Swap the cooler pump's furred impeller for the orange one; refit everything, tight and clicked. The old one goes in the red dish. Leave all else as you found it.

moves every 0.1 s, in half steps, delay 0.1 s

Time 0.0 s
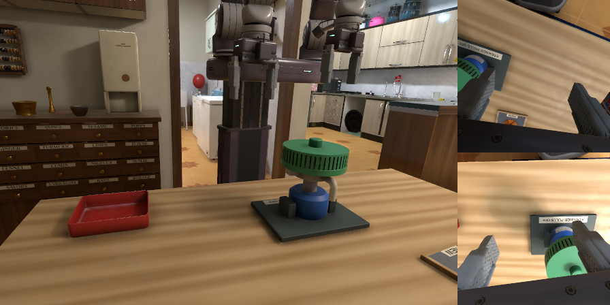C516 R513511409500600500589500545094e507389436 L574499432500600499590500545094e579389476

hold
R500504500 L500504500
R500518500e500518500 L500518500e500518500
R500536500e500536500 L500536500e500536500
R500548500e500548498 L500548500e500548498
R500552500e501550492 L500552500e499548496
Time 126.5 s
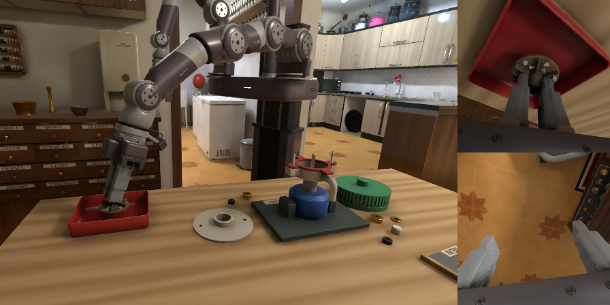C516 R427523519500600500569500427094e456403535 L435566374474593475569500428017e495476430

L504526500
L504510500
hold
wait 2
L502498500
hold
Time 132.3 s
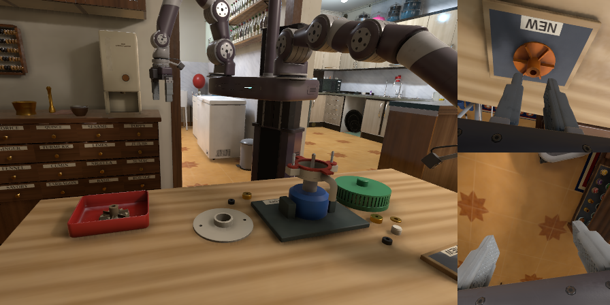C516 R428523519500600500569500428094e455403535 L611562337511596473593500537029e582475410

L498510502
L498522502
L498526502
L498522502
L498518502
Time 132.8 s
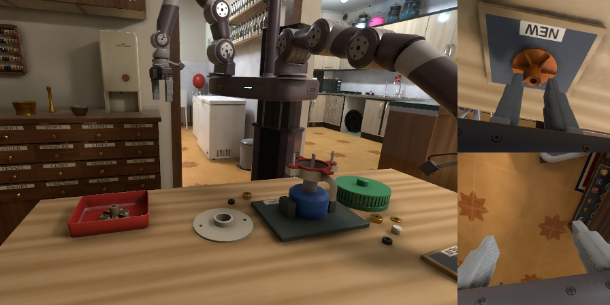C516 R428522519500600500569500428094e455403535 L610566337511596473593500537029e582479411

L498514502
hold
hold
hold
L500498502500500500471
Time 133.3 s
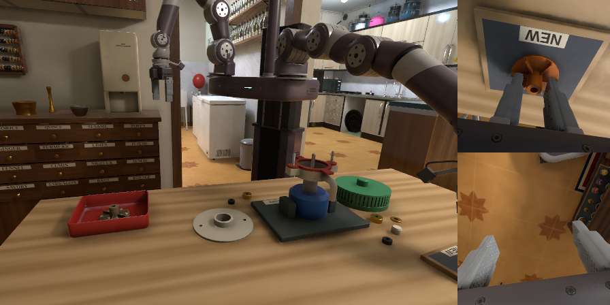C516 R428523519500600500569500428094e455403535 L610569337511596473593500537029e581483411

hold
hold
hold
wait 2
L500478502
L500456502
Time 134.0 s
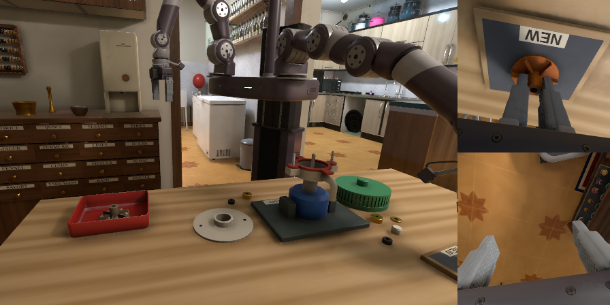C516 R428523519500600500569500428094e455403535 L610569337511596473593500537018e581484411

L498426504498504500500
L495406508500508502500
L487390513500510502500
L477390520502510500500
L462396529502512500500
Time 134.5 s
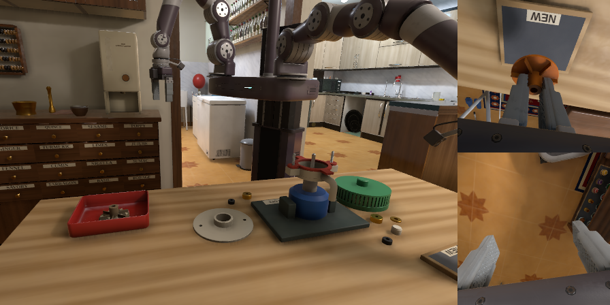C516 R428523519500600500569500427094e455403535 L608548338509595471595500532018e581462411

L446406538502514502500
L431422549502514502500
L420440557502514502500
L412460564502514500500
L408476564502514500500
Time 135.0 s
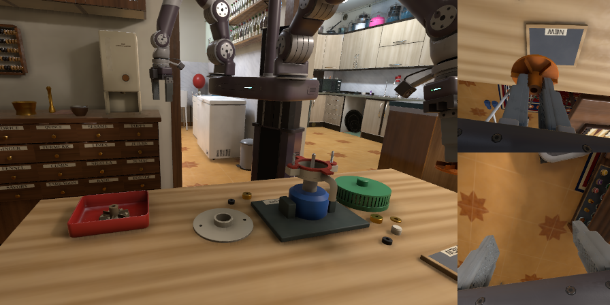C516 R428523519500600500569500428094e455403535 L592528349506595471598500520018e573434419

L404488566502516502500
L404494568502516502500
L404498568500514502500
L404498566500514502500
L402498566502514502500
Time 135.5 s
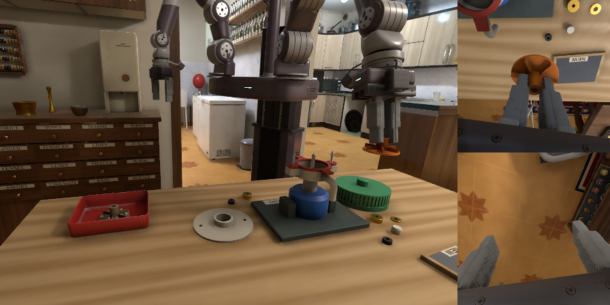C516 R428523519500600500569500428094e455403535 L568526366503595470600500508018e561420429

L404498566502514500500
L414502562500514500500
L427506553500514502500
L452514535502512502500
L475520518502510502500
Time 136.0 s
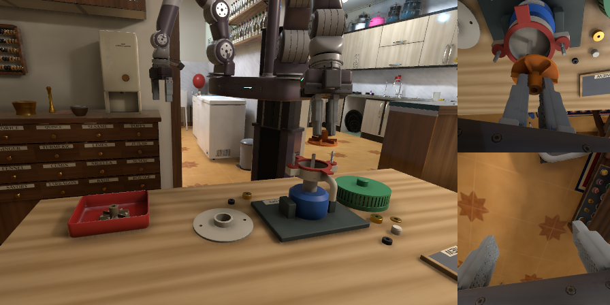C516 R428523519500600500569500428094e455403535 L547527380499595470600500496018e550414437

L490516507
L498506502
L500500502
hold
hold
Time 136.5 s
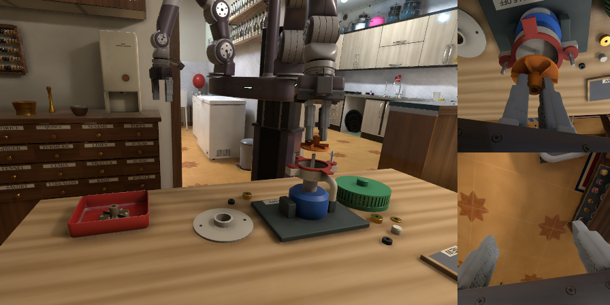C516 R428523519500600500569500428094e455403535 L545530382497596471600500492018e549416436

L502500502
L502506502
L502508502
L502510502
L502508502
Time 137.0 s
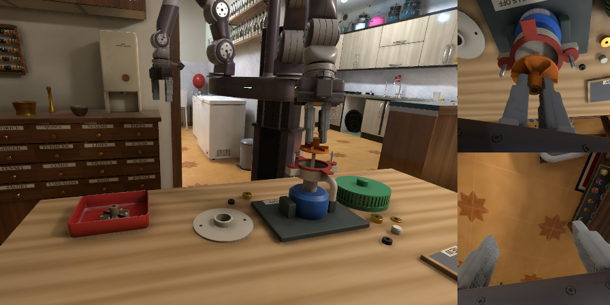C516 R428523519500600500569500428094e455403535 L545531381497596471600500492018e549417435

L500508502
L500510502
L500510502
L500510502
L500512502
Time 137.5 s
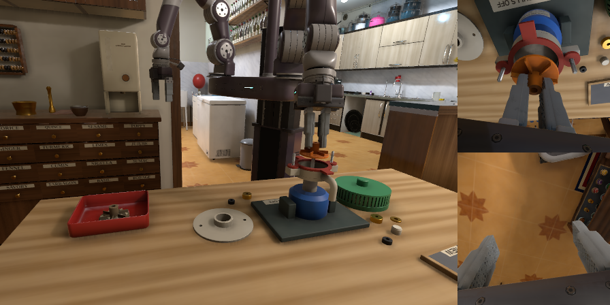C516 R428523519500600500569500428094e455403535 L545534381498596471600500492018e549418433

L500514502
L500514502
L500514502
L500514502
L500514502
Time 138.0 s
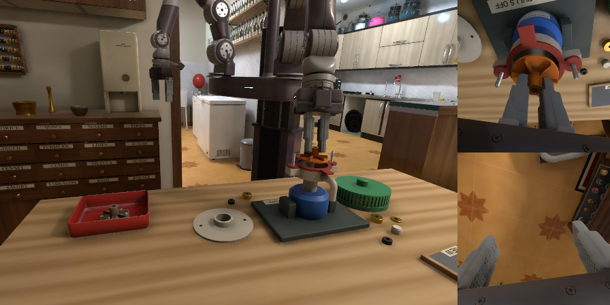C516 R428523519500600500569500428094e455403535 L545536381498596471600500492018e549420432

L500516502
L500516502
L500514502
Re502500500 L500514502e497506482
Re504500500 L500514502e497504478
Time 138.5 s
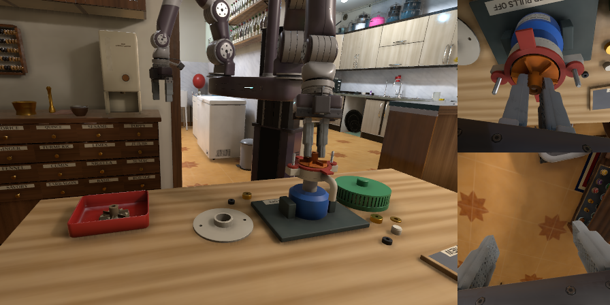C516 R428523519500600500569500428094e455403535 L545539381498596471600500492018e549422430

Re504500500 L500516502e497506478
Re504500500 L500516502e499508482
Re504500500 L500514502e499508484
L500514502e499512488
L500514502e499512490
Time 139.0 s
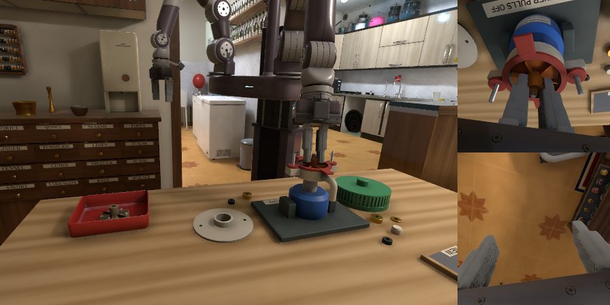C516 R428523519500600500569500428094e456404535 L545542381498596471600500492018e548423426

L500516502
L500514502
L500514502
L500520504
L500524504
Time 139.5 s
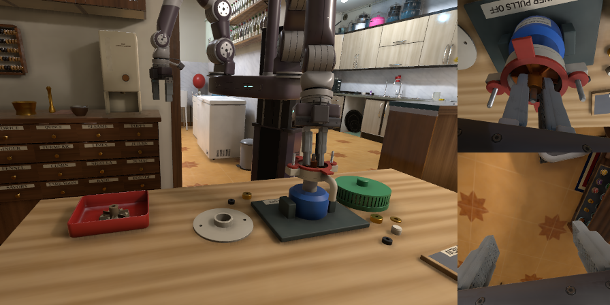C516 R428523520500600500569500428094e456404535 L545544381498595470600500492018e548425425

L500526504
hold
hold
L500514504
L500502502504500500511
L500500502
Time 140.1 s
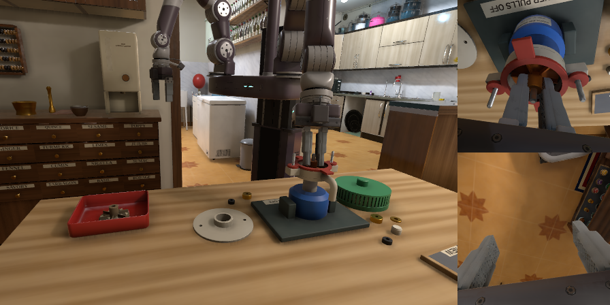C516 R428523520500600500569500428094e456404535 L545544381497595469600500492018e548425425

L500492500502500500500
L500478506
L500464506
L500452502
L502446502502500500504
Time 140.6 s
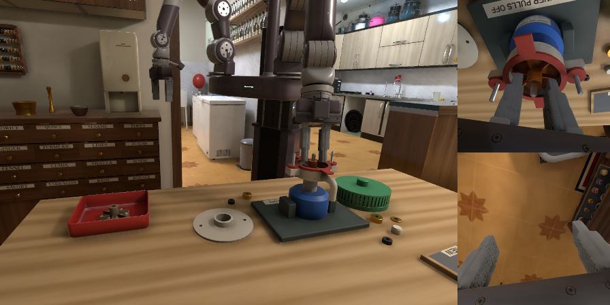C516 R428522519500600500569500428094e456404535 L545541382498596471600500492029e548422427

L512446501504504500500
L526456502508508499500
L554474504518512499500
L580490503526514496500
L598500504530516496500
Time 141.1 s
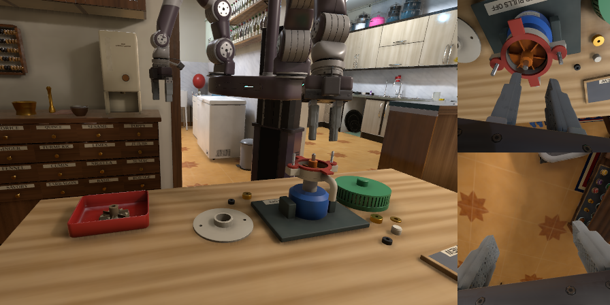C516 R428523519500600500569500428094e456404535 L548530382497597475599500488033e552414432

L607502505530516494500
L611508505524518494500
L608518503514518495500
L604532499506518496500
L594546498502518496500
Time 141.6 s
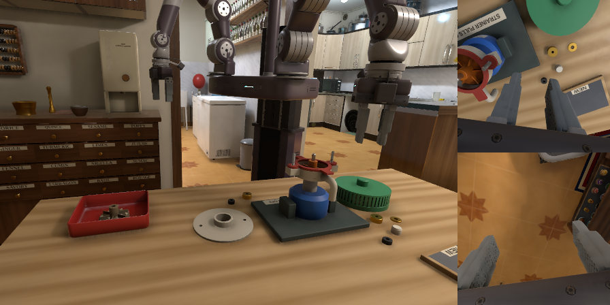C516 R428522519500600500569500428094e456404535 L577531382498600499596501472033e567420426

L582566499500520498500
L566582500498520498500
L546596501498518498500
L528602500498518498500
L514600501498518498500
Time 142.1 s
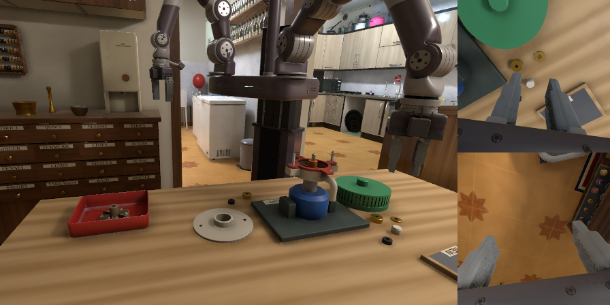C516 R428522519500600500569500428094e456404535 L596549381499600500590501456033e580436420

L504592502498516498500
L500574504500514498500
L500550502498512498500
L498524502498508498500
hold
